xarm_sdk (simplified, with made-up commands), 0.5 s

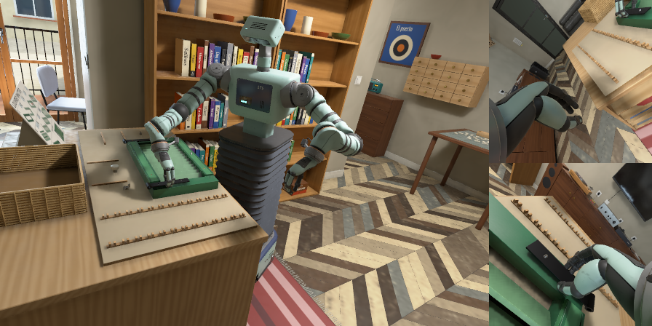R 618 -40 60, -1 2 -100, 50 87 1, 22, tips 13 21 104, 20 56 105, 6 56 105. L 521 401 163, -1 0 -100, -94 34 1, 12, tips 12 -27 104, 20 -51 105, 6 -52 105. Base. Camera 1345 621 600, -82 -40 -40, -49 86 13
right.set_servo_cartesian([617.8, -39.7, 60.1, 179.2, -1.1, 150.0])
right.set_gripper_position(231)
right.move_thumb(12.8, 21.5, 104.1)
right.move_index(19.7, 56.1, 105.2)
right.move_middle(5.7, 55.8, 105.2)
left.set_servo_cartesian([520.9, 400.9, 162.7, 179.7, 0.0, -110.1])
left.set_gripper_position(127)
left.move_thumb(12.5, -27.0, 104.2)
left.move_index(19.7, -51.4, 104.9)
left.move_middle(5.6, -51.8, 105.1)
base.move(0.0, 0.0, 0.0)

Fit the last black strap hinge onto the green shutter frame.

right.set_servo_cartesian([617.6, -39.9, 58.5, 179.2, -1.1, 150.0])
right.set_gripper_position(337)
right.move_thumb(12.8, 15.9, 104.0)
right.move_index(20.4, 59.7, 105.3)
right.move_middle(5.7, 61.2, 105.1)
left.set_servo_cartesian([521.2, 400.9, 162.6, 179.6, 0.1, -110.1])
left.set_gripper_position(123)
left.move_thumb(12.6, -27.3, 104.2)
left.move_index(19.8, -51.5, 104.9)
left.move_middle(5.5, -51.8, 105.2)
